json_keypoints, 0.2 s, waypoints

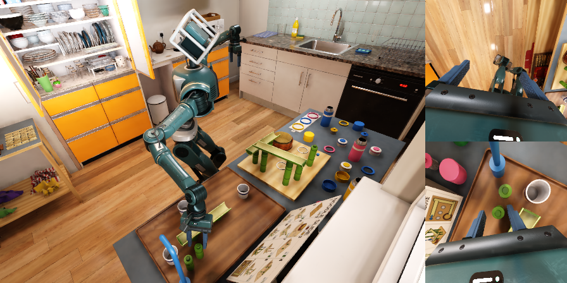R 35 -797 108, -7 -36 -93, -98 21 -1, 47. L 302 359 388, 1 0 -100, 34 -94 1, 110. Base. Camera 131 -1189 896, -2 79 -62, 100 -3 -6
{"right": {"points": [42.7, -753.7, 219.6, 67.6, -804.1, 108.4, 2.0, -790.4, 107.7]}, "left": {"points": [301.3, 359.5, 507.8, 324.2, 298.0, 388.2, 279.9, 420.2, 387.5]}, "base": [0.0, 0.0, 0.000]}

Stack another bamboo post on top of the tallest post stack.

{"right": {"points": [42.7, -752.7, 205.6, 67.6, -803.2, 94.4, 2.1, -789.4, 93.7]}, "left": {"points": [301.3, 359.4, 507.8, 324.2, 297.8, 388.2, 279.9, 420.0, 387.5]}, "base": [0.1, 0.1, 0.000]}
